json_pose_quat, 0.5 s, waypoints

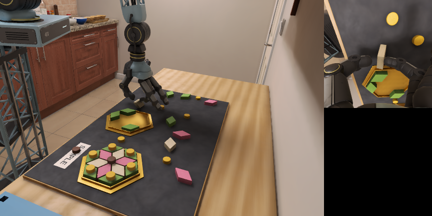R 545 -130 45, 0 -1 -100, 88 -48 0, 25, tips 0 -25 157, 30 122 159, 0 23 160, -30 122 160. Camera 610 -1038 478, 4 89 -46, 100 -2 5
{"arm": {"position": [0.545, -0.130, 0.045], "rotation": [0.002, 0.859, 0.511, -0.002], "gripper": 0.025, "thumb": [0.000, -0.025, 0.157], "index": [0.030, 0.122, 0.159], "middle": [0.000, 0.023, 0.160], "ring": [-0.030, 0.122, 0.160]}}

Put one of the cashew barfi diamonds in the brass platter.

{"arm": {"position": [0.533, -0.124, 0.051], "gripper": 0.033, "thumb": [0.000, -0.030, 0.158], "index": [0.030, 0.124, 0.157], "middle": [0.000, 0.027, 0.160], "ring": [-0.030, 0.125, 0.156]}}
